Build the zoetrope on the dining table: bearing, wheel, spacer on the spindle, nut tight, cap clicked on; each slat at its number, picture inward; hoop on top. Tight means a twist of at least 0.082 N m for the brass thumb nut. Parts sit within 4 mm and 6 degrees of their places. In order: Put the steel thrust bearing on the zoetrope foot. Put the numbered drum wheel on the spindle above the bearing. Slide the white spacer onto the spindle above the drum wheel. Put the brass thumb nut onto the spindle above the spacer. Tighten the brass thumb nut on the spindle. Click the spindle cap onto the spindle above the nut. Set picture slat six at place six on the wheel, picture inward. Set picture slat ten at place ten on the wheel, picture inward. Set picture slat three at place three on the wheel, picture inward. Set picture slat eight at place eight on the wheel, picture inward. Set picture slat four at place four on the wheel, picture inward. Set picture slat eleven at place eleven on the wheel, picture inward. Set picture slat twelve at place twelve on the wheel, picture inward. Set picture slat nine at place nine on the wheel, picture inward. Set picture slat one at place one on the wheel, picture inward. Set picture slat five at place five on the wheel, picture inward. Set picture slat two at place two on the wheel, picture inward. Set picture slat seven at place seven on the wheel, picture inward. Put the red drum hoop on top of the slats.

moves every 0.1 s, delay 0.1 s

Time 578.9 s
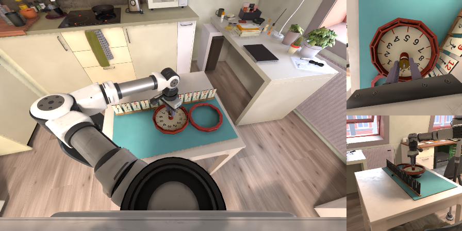C554 R497639354500600500432500573026e427567300 E500554

hold
hold
R501500500500499500500
R501500500500487500500
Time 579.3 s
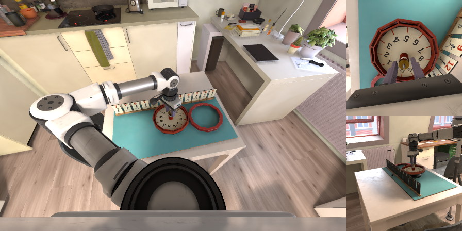C554 R497639354500600500432500573035e427567300 E500554

R500500500500471500500
R500500500500457500500e500501500
R500500500500449500500
R500500500500446500500
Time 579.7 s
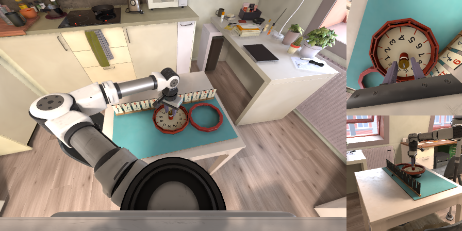C554 R497639354500600500410500543035e427567300 E500554

R500500500500444500500
R500500500500444500500
R500500500500445500500e501502501
R500500500500450500500
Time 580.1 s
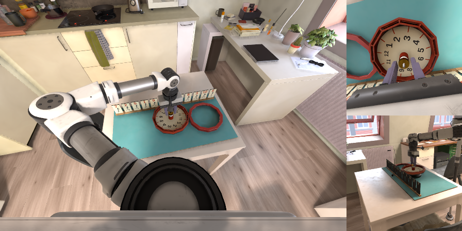C554 R497639354500600500406500465035e427566300 E500554

R500500500500457500465
R500500500500472500500
R500500500
hold
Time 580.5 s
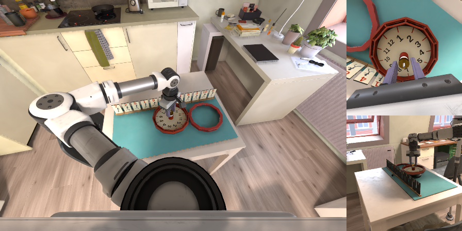C554 R497639354500600500443500418035e427566300 E500554

hold
hold
hold
R500500500500508500500
R500500500500517500500
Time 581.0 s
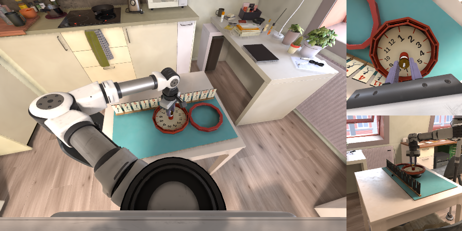C554 R497639354500600500445500417027e427566300 E500554

R499500500500524500500
R499500500500527500500
R499500500500528500500
R500500500500528500500
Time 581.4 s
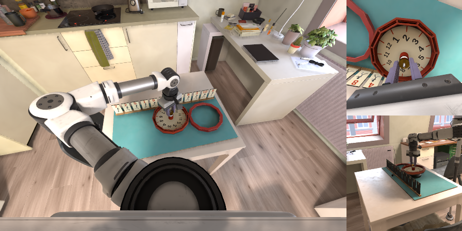C554 R497639354500600500422500438027e427566300 E500554

R500500499500528500500
R499500499500528500500
R499500499500528500500
R499500499500528500500
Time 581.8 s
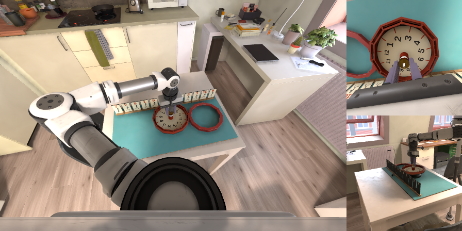C554 R497639354500600500403500475027e427566300 E500554

R499500500500528500500
R499500499500528500500
R499500499500528500500
R499500499500527500500
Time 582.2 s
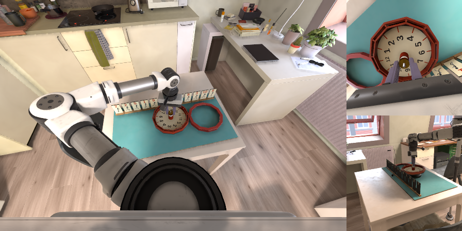C554 R497639354500600500401500516027e427567300 E500554

R499500499500522500500
R499500500500515500500
R500500500500494500500
hold
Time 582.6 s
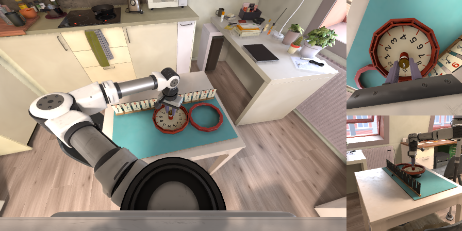C554 R497639354500600500411500546027e427567300 E500554

hold
hold
hold
R500500500500505500500
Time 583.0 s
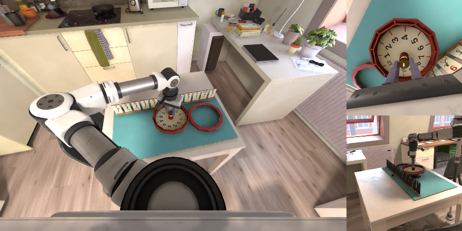C554 R497639354500600500407500538027e427566300 E500554

R500500500500511500500
R500500500500514500500
R500500500500514500500
R500500500500509500500
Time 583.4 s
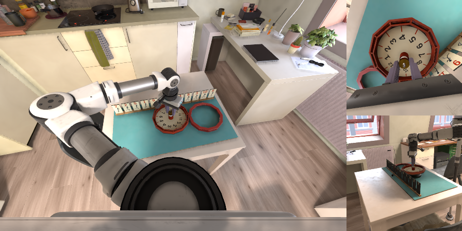C554 R497639354500600500414500551027e427567300 E500554

hold
hold
R500500500500503500511
hold
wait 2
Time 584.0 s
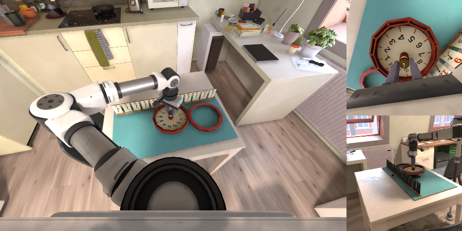C554 R497639354500600500415500553027e427567300 E500554

hold
hold
R500499500
R500493500
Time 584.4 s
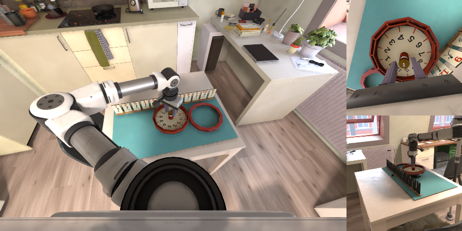C554 R497639354500600500417500555038e427567300 E500554

R500487501
R501484508500497500500
R502485519500492500500
R505491536500485500500
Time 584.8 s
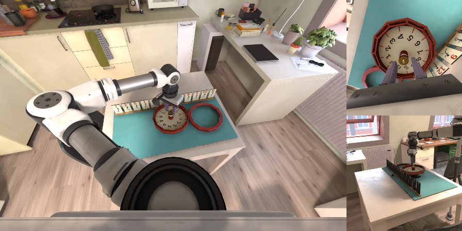C554 R498634355500600500416500554038e427564300 E500554

R508496550500480500493
R509502559500477500500
R509506563500475500500
R509509564500474500500
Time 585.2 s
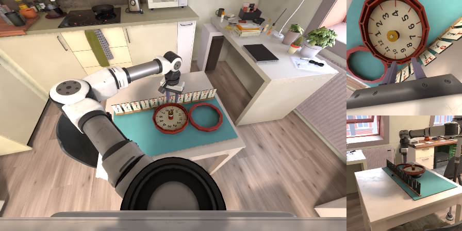C554 R500632374500600500405500530038e437564312 E500554

R509510564501474500500
R508510558501476501500
R507509549501479501500
R504507535501485500500
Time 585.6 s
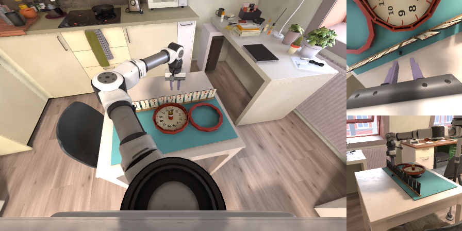C554 R504636400500600499400500493031e455569326 E500554

R502504522501491500500
R501502511
hold
hold
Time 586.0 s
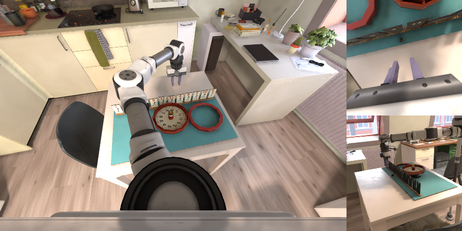C554 R506637411500600499402500478031e465571331 E500554

hold
hold
R501506496
R502514491
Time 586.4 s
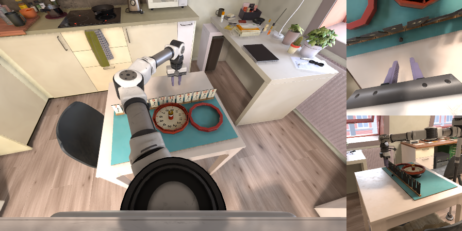C554 R506638411500600500402500478031e465571331 E500554

R504527483501500500500
R506537477
R506542477
R505539482
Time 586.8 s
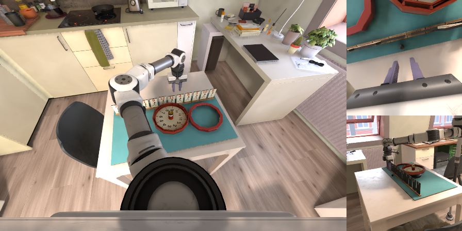C554 R507648405500600501402500478031e460575329 E500554

R503530489
R501519496
R500509500
hold
